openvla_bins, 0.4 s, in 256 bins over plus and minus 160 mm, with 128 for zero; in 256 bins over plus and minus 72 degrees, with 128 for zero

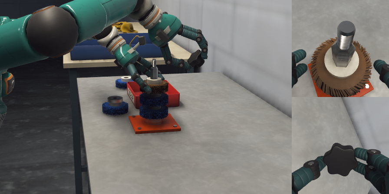R 128 -101 1090, 72 60 35, 69 -57 -45, 38, tips 0 -28 145, 12 27 146, -12 25 146. L 21 -41 1274, 68 73 0, -29 28 -92, 102, tips 0 60 146, 12 -59 147, -12 -59 146. Base. Camera 464, 0 -96 -29

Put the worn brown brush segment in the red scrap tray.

128 128 128 128 128 128 46 128 128 128 128 128 128 128 128 128 129 129 128 128 128 128 171 128 118 128 128 137 128 128 138 129 128 128 128
